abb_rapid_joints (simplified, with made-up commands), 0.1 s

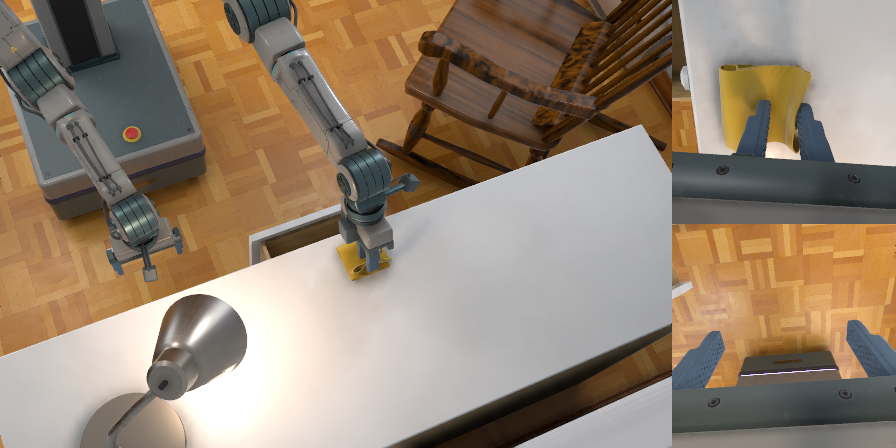R joints 41 -20 56 -15 -99 11, 692 -22 660, 0 0 -100, 0 -100 0, 110. L joints 80 7 15 3 -73 85, 910 334 865, 35 1 -93, 93 2 35, 24. Torso joints 611. Camera 1299 -22 2216, -32 22 -92, 39 92 9
T_ROB_R: MoveAbsJ [41.2,-20.3,56.2,-15.4,-98.8,11.4], v10, fine, tool0;
T_ROB_R: g_MoveTo 110.0;
T_ROB_L: MoveAbsJ [79.5,6.9,14.8,3.4,-73.5,84.5], v10, fine, tool0;
T_ROB_L: g_MoveTo 23.5;
Set_torso [611.2];

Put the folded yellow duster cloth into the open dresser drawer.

T_ROB_L: MoveAbsJ [79.7,6.9,14.6,3.4,-73.3,84.5], v10, fine, tool0;
